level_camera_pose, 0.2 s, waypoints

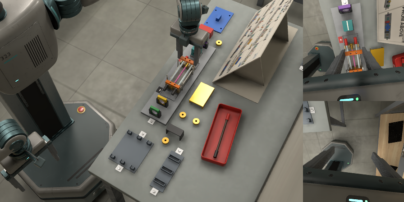R -419 1173 457, 0 100 0, -69 0 -72, 128. L 77 1228 927, 0 100 -1, 85 -1 -53, 58. Base. Camera 2198, -4 86 52, 100 5 0
R395793364500600500431500428128 L519807482500600499585499447058 B500500500

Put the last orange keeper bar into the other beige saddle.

L520807485500600500585500447052
